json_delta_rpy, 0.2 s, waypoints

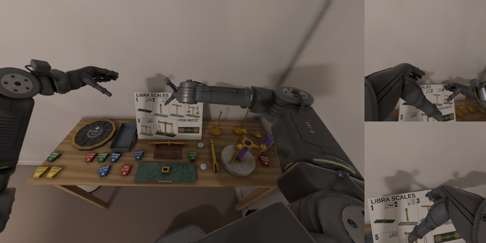R 630 -136 316, 50 50 -71, 70 -71 -1, 81, tips 13 -10 103, 18 89 104, 3 90 105, -11 90 102, -24 88 86. L 579 80 453, -8 -83 -55, -95 24 -22, 81, tips 13 10 103, 18 -89 104, 3 -89 105, -11 -90 102, -24 -88 86. Base. Head -18 44. Camera 133 -26 654, 68 -23 -70, -32 -95 0

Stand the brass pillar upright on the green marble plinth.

{"right": {"position": {"x": 0.5, "y": 1.1, "z": 0.3}}, "left": {"position": {"x": 0.2, "y": 1.0, "z": -0.1}, "rotation": {"roll": 0.0, "pitch": -0.1, "yaw": 0.0}}, "base": {"forward": -8.4, "left": -26.5, "turn_left": -6.7}}
